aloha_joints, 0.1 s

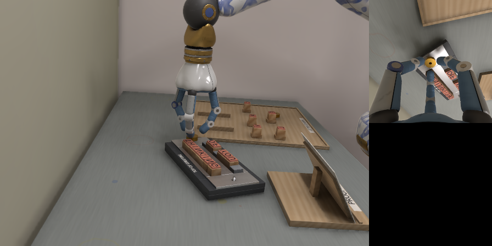R joints 2 59 29 58 -26 69 -113, 656 124 58, 0 0 -100, -73 68 1, 30, tips 0 -23 147, 20 12 147, -20 11 147. Torso joints 541. Base. Camera 697 946 347, -2 -95 -32, -100 0 6
[0.034, 1.031, 0.510, 1.014, -0.461, 1.201, -1.967, 0.21, 0.000, -0.023, 0.147, 0.020, 0.012, 0.147, -0.020, 0.011, 0.147, 0.541, 0.000, 0.000, 0.000]

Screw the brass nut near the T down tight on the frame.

[0.067, 1.060, 0.593, 1.009, -0.540, 1.217, -2.408, 0.21, 0.000, -0.024, 0.147, 0.021, 0.012, 0.147, -0.020, 0.011, 0.147, 0.541, 0.000, 0.000, 0.000]
